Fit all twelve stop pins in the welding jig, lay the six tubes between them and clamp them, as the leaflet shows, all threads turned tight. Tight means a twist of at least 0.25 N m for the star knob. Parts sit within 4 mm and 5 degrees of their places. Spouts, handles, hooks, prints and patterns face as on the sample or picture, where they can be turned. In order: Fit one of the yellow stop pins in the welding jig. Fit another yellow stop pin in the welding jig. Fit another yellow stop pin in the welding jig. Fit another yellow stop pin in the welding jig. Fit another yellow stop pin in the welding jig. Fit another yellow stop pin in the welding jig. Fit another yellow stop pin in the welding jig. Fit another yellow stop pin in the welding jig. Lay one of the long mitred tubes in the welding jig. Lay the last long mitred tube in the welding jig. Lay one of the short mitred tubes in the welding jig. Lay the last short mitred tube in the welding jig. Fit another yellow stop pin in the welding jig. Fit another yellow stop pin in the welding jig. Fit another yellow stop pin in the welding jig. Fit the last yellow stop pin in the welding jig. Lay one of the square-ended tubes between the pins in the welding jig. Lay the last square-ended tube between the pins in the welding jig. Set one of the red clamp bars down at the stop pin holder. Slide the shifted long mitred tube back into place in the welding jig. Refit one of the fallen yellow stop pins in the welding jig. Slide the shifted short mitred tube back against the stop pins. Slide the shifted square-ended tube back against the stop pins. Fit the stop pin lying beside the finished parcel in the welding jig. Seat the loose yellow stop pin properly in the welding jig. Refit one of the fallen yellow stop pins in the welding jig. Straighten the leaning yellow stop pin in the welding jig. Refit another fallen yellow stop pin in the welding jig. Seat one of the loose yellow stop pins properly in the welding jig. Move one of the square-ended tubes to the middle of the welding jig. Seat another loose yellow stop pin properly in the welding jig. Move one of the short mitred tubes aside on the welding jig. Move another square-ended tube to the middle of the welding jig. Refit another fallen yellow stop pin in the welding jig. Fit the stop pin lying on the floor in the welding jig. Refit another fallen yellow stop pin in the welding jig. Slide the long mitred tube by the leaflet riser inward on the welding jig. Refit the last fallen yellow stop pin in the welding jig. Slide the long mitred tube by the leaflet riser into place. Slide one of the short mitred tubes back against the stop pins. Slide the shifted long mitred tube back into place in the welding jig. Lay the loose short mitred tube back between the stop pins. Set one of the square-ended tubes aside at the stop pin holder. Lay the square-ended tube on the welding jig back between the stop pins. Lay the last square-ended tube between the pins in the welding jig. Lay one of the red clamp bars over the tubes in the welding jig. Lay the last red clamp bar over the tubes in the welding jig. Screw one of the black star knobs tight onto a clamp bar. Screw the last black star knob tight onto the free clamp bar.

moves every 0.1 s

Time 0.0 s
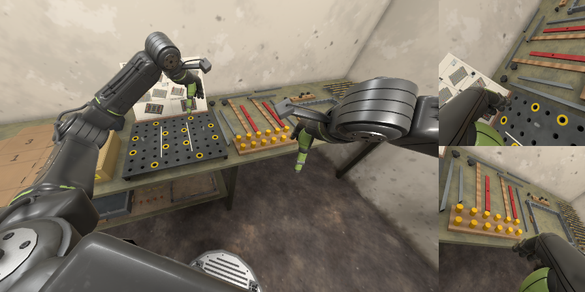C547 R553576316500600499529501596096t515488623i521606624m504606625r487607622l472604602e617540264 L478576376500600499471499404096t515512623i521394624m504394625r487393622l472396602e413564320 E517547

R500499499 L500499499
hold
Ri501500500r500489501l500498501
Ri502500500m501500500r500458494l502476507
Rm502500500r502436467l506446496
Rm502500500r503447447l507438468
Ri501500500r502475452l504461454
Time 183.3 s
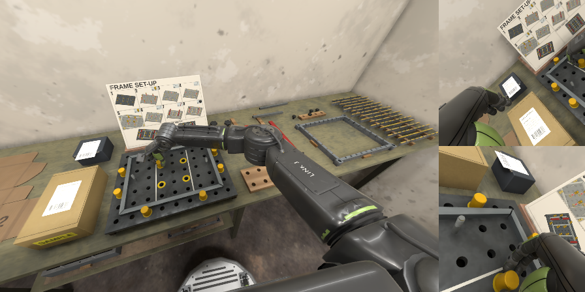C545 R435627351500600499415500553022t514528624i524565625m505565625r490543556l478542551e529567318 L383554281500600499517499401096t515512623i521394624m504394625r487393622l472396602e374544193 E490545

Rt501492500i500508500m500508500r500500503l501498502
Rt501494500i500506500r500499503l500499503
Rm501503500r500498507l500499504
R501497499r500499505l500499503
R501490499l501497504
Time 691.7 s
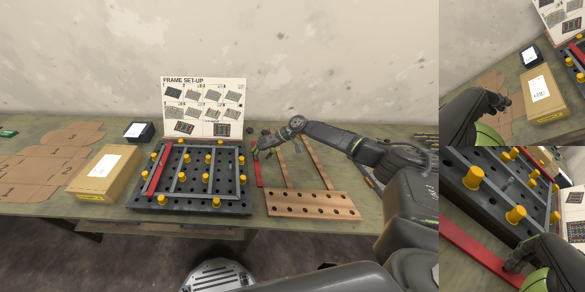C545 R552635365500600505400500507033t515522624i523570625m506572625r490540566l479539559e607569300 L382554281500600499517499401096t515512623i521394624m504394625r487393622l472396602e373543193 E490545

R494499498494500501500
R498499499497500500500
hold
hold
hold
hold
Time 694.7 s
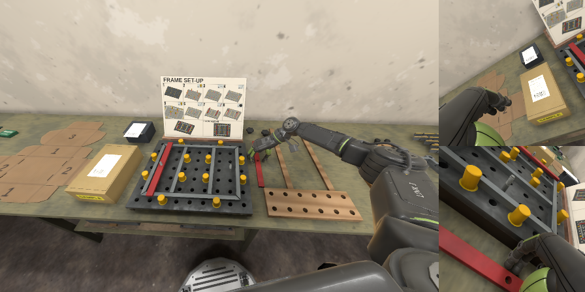C545 R548639364499600497400499506034t515522625i524571625m506571625r490540566l479539559e603572303 L382554281500600499517499401096t515512623i521394624m504394625r487393622l472396602e373543193 E490545

R500501499
hold
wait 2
Rt501512500i500489500m500489500
Rt501508498i500497499m500497499
Rt502521495i499491498m500491497r500500497l500500498
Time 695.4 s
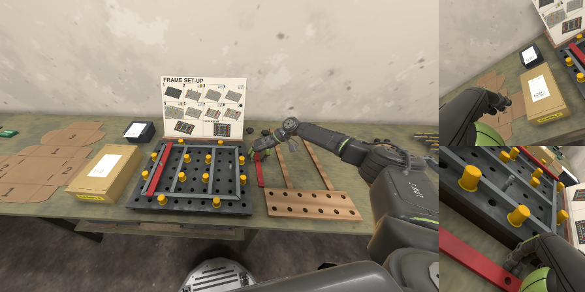C545 R548639365499600497400499506023t515528625i524566625m506566626r490540566l479539559e603572303 L382554281500600499517499401096t515512623i521394624m504394625r487393622l472396602e373543193 E490545

Rt503529488i498487495m500487494l501500497
Rt503531488i498485495m499485494r500500497
Rt503529488i498485495r500500497l501501497
Rr500500497
Rl500500498
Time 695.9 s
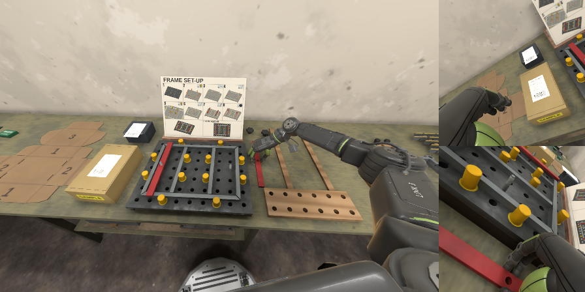C545 R548640364499600497400499506019t515531623i524565624m505565624r490540561l479540555e603572303 L382554281500600499517499401096t515512623i521394624m504394625r487393622l472396602e373543193 E490545

R500498500r500501497l500500498
R500494500
R500487500i498485495r500501497l500501498
R500479500e505489498
R500473499e505485500
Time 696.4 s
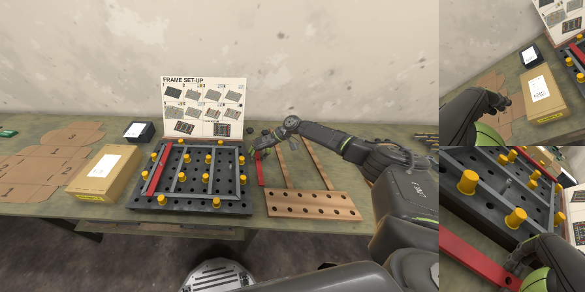C545 R548636364499600497400499506019t515531623i523565625m505565624r490541558l478540552e604570302 L382554281500600499517499401096t515512623i521394624m504394625r487393622l472396602e373543193 E490545

R500468499r500501499l500501499
R501467499
R500468500
R500472499r500501499l500501499
R500477499
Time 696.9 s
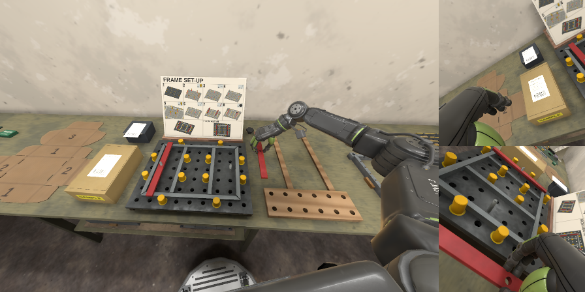C545 R548621364499600497400499506019t515531623i523565625m505565624r490542557l478542551e606564302 L382554281500600499517499401096t515512623i521394624m504394625r487393622l472396602e373543193 E490545

R501484499
hold
hold
hold
hold
R497497498
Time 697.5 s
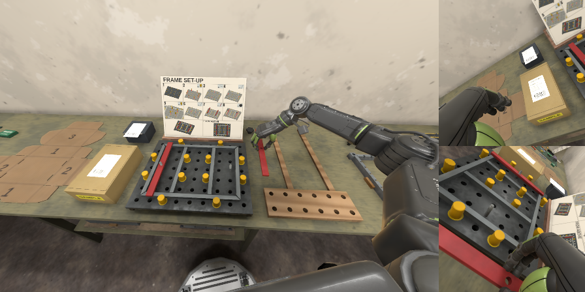C545 R548618364499600497400499506019t515531623i523565625m505565624r490543556l478542551e607563302 L382554281500600499517499401096t515512623i521394624m504394625r487393622l472396602e373543193 E490545

R494497496
R493497495
R493497495
R491497493
R487497491
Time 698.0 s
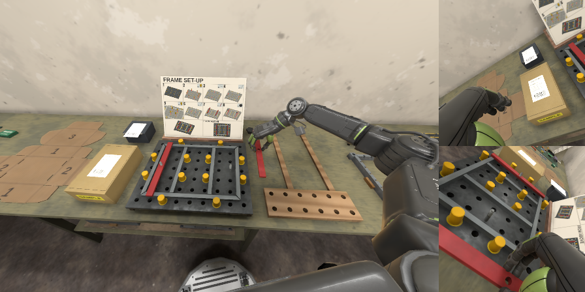C545 R545618363499600497400499506019t515531623i523565625m505565624r490543556l478542551e607563302 L382554281500600499517499401096t515512623i521394624m504394625r487393622l472396602e373543193 E490545

R481498488t502528488
R475498485e499497501
R473497483500499501500e498498502
R473496483e497498503
R473497483e496498504
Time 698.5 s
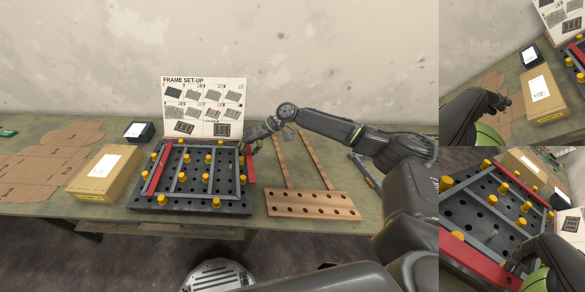C545 R532618355498600497400498505019t514531623i523565625m505565624r490543556l478542551e606562302 L382554281500600499517499401096t515512623i521394624m504394625r487393622l472396602e373543193 E490545

R474497484
R474497483501499500500
R474497484501499501500
R479497486
R484497489
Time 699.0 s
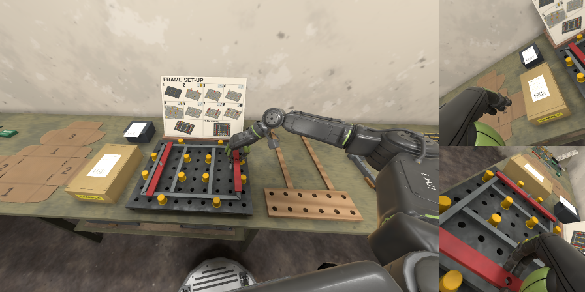C545 R518617347498600498400498504019t514531623i523565625m505565624r490543556l478542551e603562305 L382553281500600499517499401096t515512623i521394624m504394625r487393622l472396602e373543193 E490545

R489497493
R493497495
R495497495
R495497495
hold
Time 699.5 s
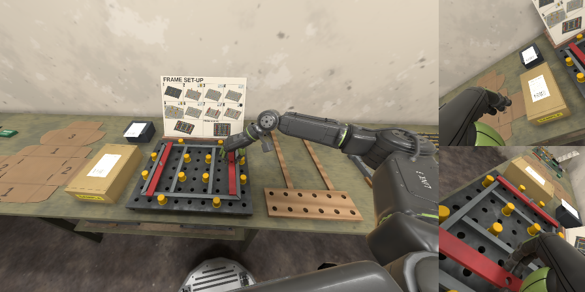C545 R513617344498600498400498504019t514531623i523565624m505565624r490543556l478542551e601562307 L382553281500600499517499401096t515512623i521394624m504394625r487393622l472396602e373543193 E490545

hold
hold
R501498499
hold
R501500499500501500500
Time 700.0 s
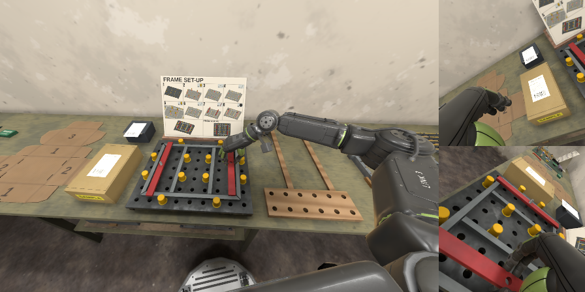C545 R513617344498600498400498504019t514531623i523565624m505565624r490543556l478542551e601562307 L382553281500600499517499401096t515512623i521394624m504394625r487393622l472396602e373543193 E490545

R501503499501502500500
R501504499
R501505499
R501507499
R501509499
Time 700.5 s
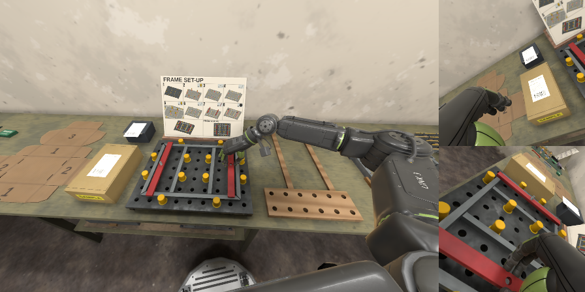C545 R513621344498600498400498506019t514531623i523565624m505565624r490543556l478542551e601564306 L382553281500600499517499401096t515512623i521394624m504394625r487393622l472396602e373543193 E490545

R501509499e499502500
R500507499e498501501
R500503499
hold
hold
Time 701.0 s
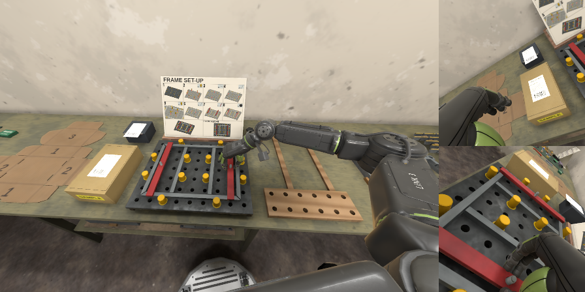C545 R513626344498600498400498506019t514531623i523565624m505565624r490543556l478542551e601565306 L382554281500600499517499401096t515512623i521394624m504394625r487393622l472396602e374543193 E490545

hold
hold
R502497499
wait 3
R501499499t501515495i499492498m500492497
Rt500501500i500499500m500499500
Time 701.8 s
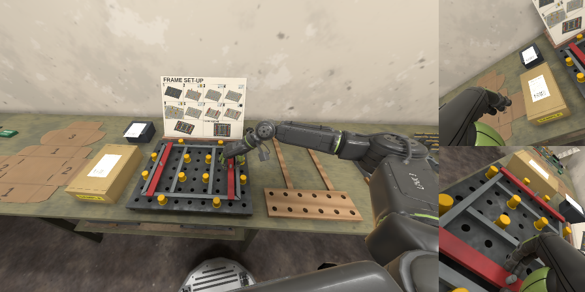C545 R513626344498600499400498506019t514531623i523565625m505565625r490543556l478542551e601565306 L382554281500600499517499401096t515512623i521394624m504394625r487393622l472396602e374543193 E490545

Rt500498500i500502500m500502500
R501499499t500496500i500504500m500504500
Rt500488500i500511500m500511500r500499502l500499501
Rt501483500i500514500m500513500r500497503l501498505
Rt501488500i500509500m501509500r500498506l500499503
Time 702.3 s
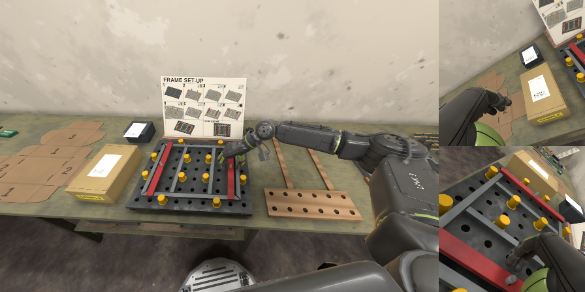C545 R513626344498600499400498506046t515517624i523578625m505578625r490540558l478541553e601565306 L382554281500600499517499401096t515512623i521394624m504394625r487393622l472396602e374543193 E490545

Rt501495500r500499504l501498505
Rr500500503l500500503
Rr500500502l500500503
R501495499r500500502l500500502
R501486499r500500502
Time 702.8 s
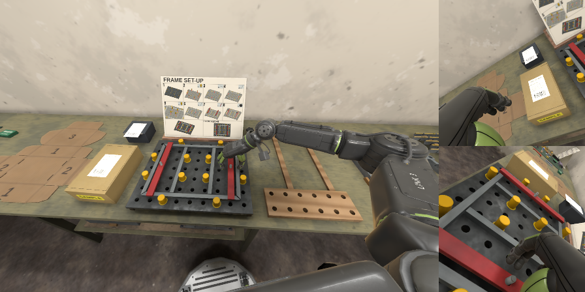C545 R513624344498600498400498506050t515515624i523579625m506579625r490540563l478540558e601565306 L382554281500600499517499401096t515512623i521394624m504394625r487393622l472396602e374543193 E490545

R502474499500501500500r500500502
R505462500r500500502l501500501
R516460501500504500500
R533468502500508500500r500500501e523483482
R547481503500511500500l500499501e530487473
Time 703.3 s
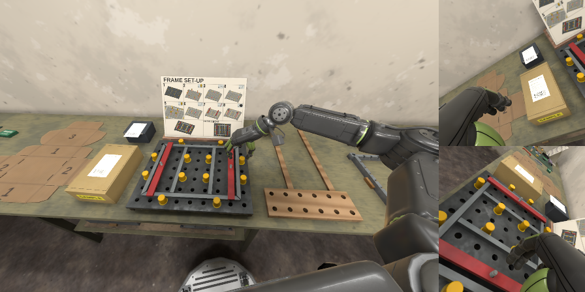C545 R520609345498600499401498512050t515515624i523579625m506579625r490540565l479540559e607558302 L382554281501600499517499401096t515512623i521394624m504394625r487393622l472396602e374543193 E490545

R555492504500512500500
R558498504500513500500
R557500504500513500500
R557499505500513500500
R557499505500514499500
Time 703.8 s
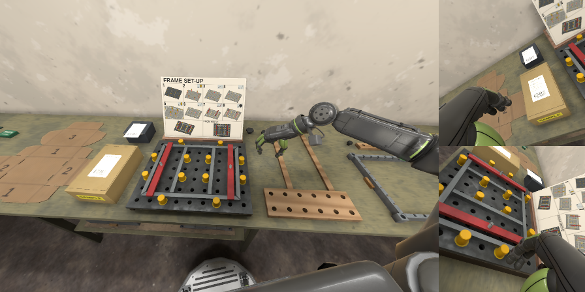C545 R553607347497600500408498538050t515515624i523579625m506579625r490540566l479539560e622557284 L382554281500600499517499401096t515512623i521394624m504394625r487393622l472396602e373543193 E490545

R557500504500514499500
R556499505500513499500
R556499505500513499500
R556500505500513499500
R557499505500513500500
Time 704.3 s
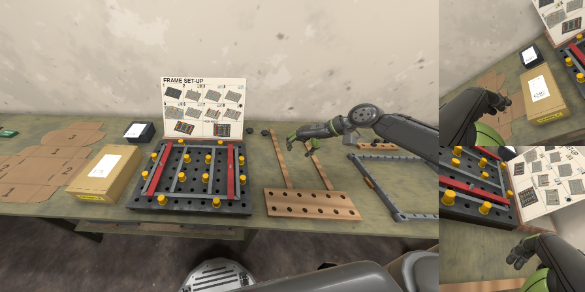C545 R583607350499600500420499560050t515515624i523579625m506579625r490540566l479539560e629555269 L382554281500600499517499401096t515512623i521394624m504394625r487393622l472396602e373543193 E490545

R556499505500513500500
R556499505500514499500
R555500505500514499500
R556500505500513499500
R557499505500513499500
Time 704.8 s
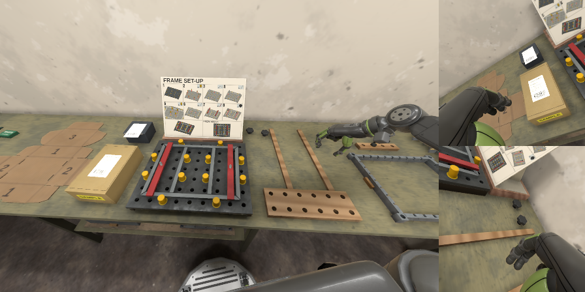C545 R613607353499600500437499578050t515515624i523579625m506579625r490540566l479539560e631554261 L382554281500600499517499401096t515512623i521394624m504394625r487393622l472396602e373543193 E490545

R556499505499513499500
R556499505499514499500
R555500505500513500500
R554500505500513499500
R543503504500510499500
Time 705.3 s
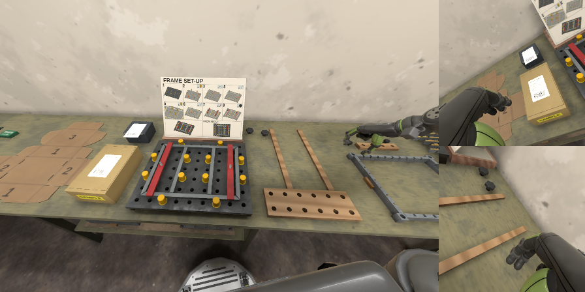C545 R643607355500600500458500591050t515515624i523579625m506579625r490540566l479539560e630554265 L382554281500600499517499401096t515512623i521394624m504394625r487393622l472396602e373543193 E490545

R525509503500506499500
R510511502500503499500
R502506500
hold
hold
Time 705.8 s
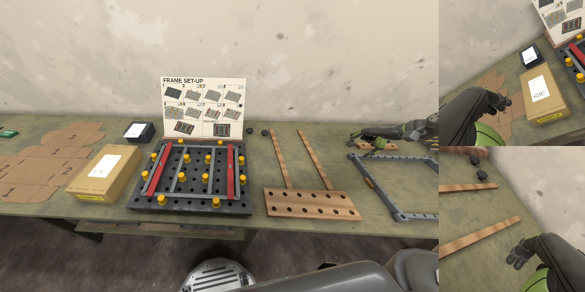C545 R647611355500600500461501592050t515515624i523579625m506579625r490540566l479539560e629555267 L382554281500600499517499401096t515512623i521394624m504394625r487393622l472396602e373543193 E490545

hold
hold
R498499501
hold
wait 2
B500499503
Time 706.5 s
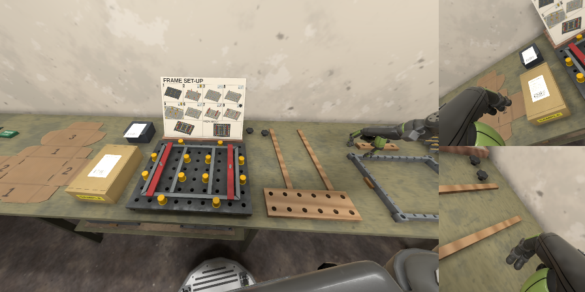C545 R647611356500600500461501592050t515515624i523579625m506579625r490540566l479539560e629555267 L382554281500600499517499401096t515512623i521394624m504394625r487393622l472396602e373543193 E490545

B498497512
B497494526
B495491540
B494488551
B493485561
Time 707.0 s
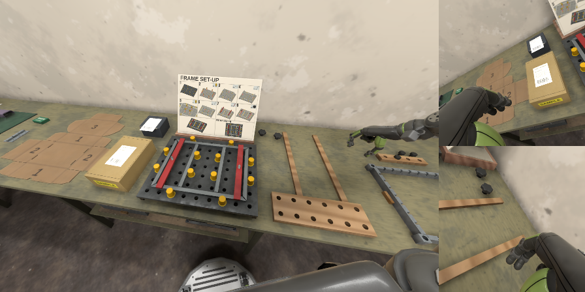C545 R647611356500600500461501592050t515515624i523579625m506579625r490540566l479539560e629555264 L382554281500600499517499401096t515512623i521394624m504394625r487393622l472396602e372543196 E490545

B492483569
B492482574
B492482576
B492482575
B492482573
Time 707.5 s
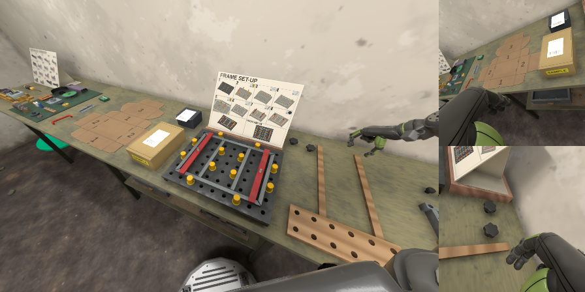C545 R647611356500600500461501592050t515515624i523579625m506579625r490540566l479539560e629555267 L382554281500600499517499401096t515512623i521394624m504394625r487393622l472396602e373543193 E490545

B492483569
B493486560
B494488550
B496491539
B497494526
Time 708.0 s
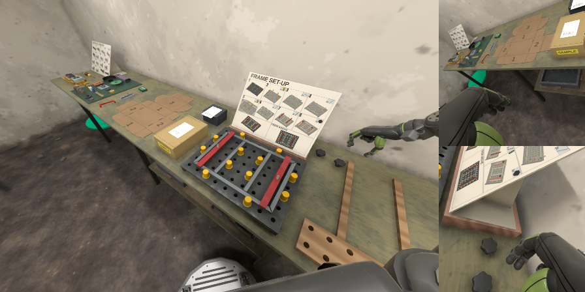C545 R647611356500600499461501592050t515515624i523579625m506579625r490540566l479539560e629555266 L382554281500600499517499401096t515512623i521394624m504394625r487393622l472396602e372543195 E490545

B498497512
hold
hold
hold
hold
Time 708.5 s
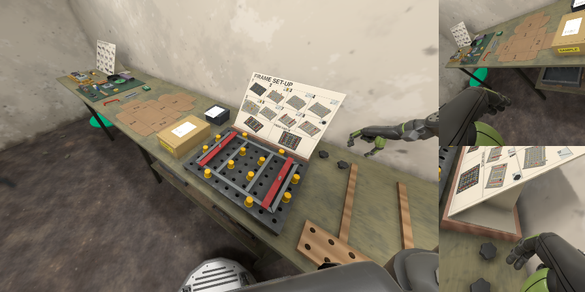C545 R647611356500600500461501592050t515515624i523579625m506579625r490540566l479539560e629555267 L382554281500600499517499401096t515512623i521394624m504394625r487393622l472396602e373543193 E490545

hold
R500507500
R499516500
R499529501
R499537501
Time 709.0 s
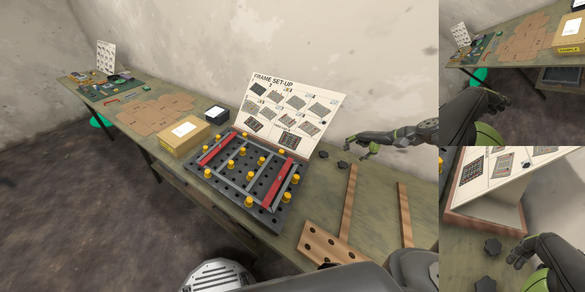C545 R647620356500600499461501592050t515515624i523579625m506579625r490540566l479539560e629557268 L382554281500600499517499401096t515512623i521394624m504394625r487393622l472396602e373543193 E490545

R499534501
R499523501
R499510500
hold
hold
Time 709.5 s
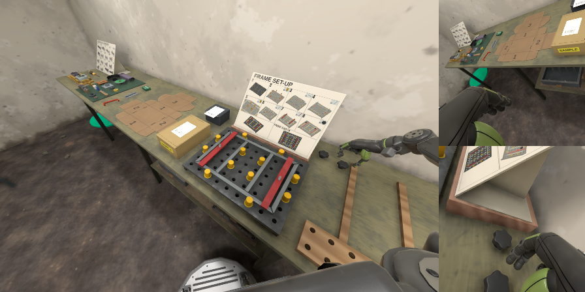C545 R647629356500600500461501592050t515515624i523579625m506579625r490540566l479539560e627560271 L382554281500600499517499401096t515512623i521394624m504394625r487393622l472396602e373543193 E490545

hold
R499506499
R499513499
R499517499500500501500
R500515500
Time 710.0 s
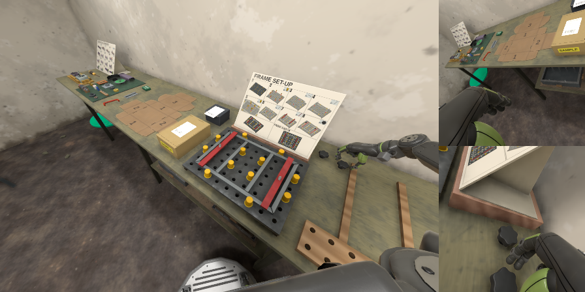C545 R647634356500600500461500592050t515515624i523579625m506579625r490540566l479539560e627561272 L382554281500600499517499401096t515512623i521394624m504394625r487393622l472396602e373543193 E490545

R500509500
hold
hold
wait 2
Rt500506500i500495500m500495500
Rt500512500i500489500m500489500
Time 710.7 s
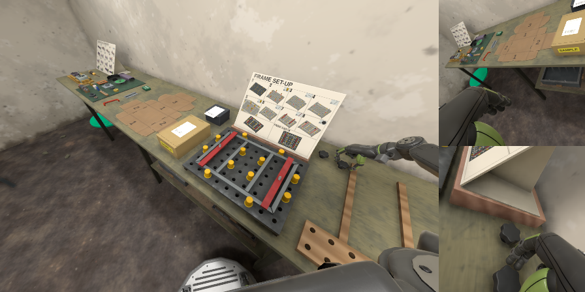C545 R647636356499600500461500592045t515517624i523577625m506577625r490540566l479539560e626563273 L382554281500600499517499401096t515512623i521394624m504394625r487393622l472396602e373543193 E490545

Ri500489500m500489500
Rt500502500i500499500m500499500
Rt501507499i499500500m500500499r500501499l500500498
Rt501514497i499497499m500497498r500500497l501500497
R499498500t501516497i499494499m500494498
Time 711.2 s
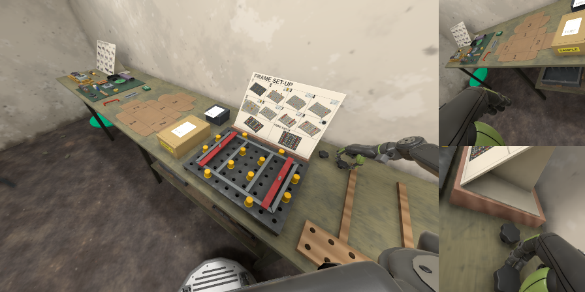C545 R647636356500600500461500592036t515523624i523574625m506574625r490540564l479539558e626563273 L382554281500600499517499401096t515512623i521394624m504394625r487393622l472396602e373543193 E490545

R499491500t501516496i499490498m500491497r500500497l501501497
R499481500t501515497m500490498r500500497
R498468499l500500498
R496458498500499500500r500500497l500500498
R490454496500495500500t501516496l500500498
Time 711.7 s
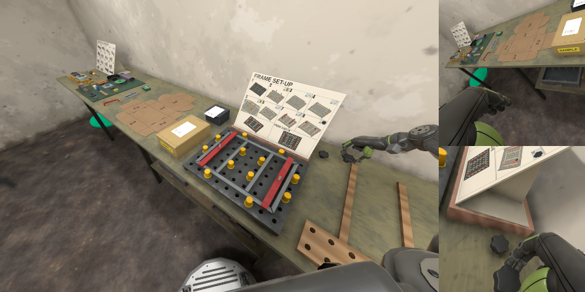C545 R646624355500600500461500592035t515522624i523572625m506572625r491540560l479539555e628558269 L382554281500600499517499401096t515512623i521394624m504394625r487393622l472396602e373543193 E490545

R481457495500491500500
R472465492500486500500r499501498l500501498
R465474490500483500500
R463484489500481500500
R462492488500480500500r500501498l500501499
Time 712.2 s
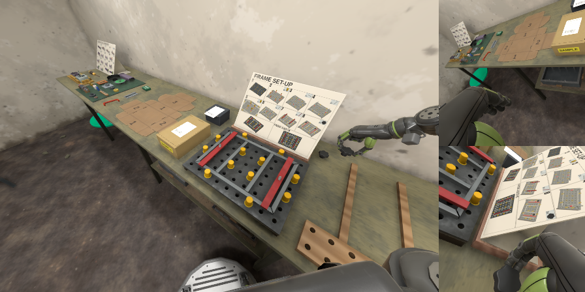C545 R629607351500600500436500576035t515522624i523572625m506572625r490541558l479541552e630554262 L382554281500600499517499401096t515512623i521394624m504394625r487393622l472396602e373543193 E490545

R461497488500481501500
R461499488500481501500
R462499489500481500500
R462499489500481500500r500502499
R462499489500481501500
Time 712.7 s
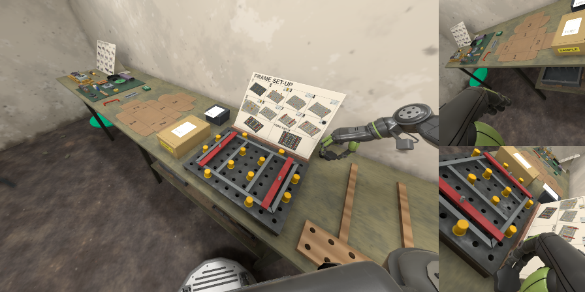C545 R611607345500600500415500552035t515522624i523572625m506572625r490542556l478541551e631553261 L382554281500600499517499401096t515512623i521394624m504394625r487393622l472396602e373543193 E490545

R462499489499481501500
R462499489499480500500
R462499488500480500500
R462499488500481501500
R461499489500481501500
